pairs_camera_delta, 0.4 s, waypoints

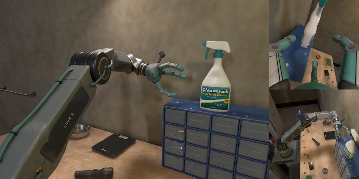R 185 -38 740, 85 33 -42, -51 27 -82, 112, tips 0 -64 147, 55 32 147, -55 32 146. Camera 1411, -1 -98 -20

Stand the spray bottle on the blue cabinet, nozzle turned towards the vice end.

position x=+1 y=+2 z=+0 grip=+1 thumb thumb_x=+0 thumb_y=+0 thumb_z=+0 index index_x=+0 index_y=+0 index_z=+0 middle middle_x=-1 middle_y=+1 middle_z=+0
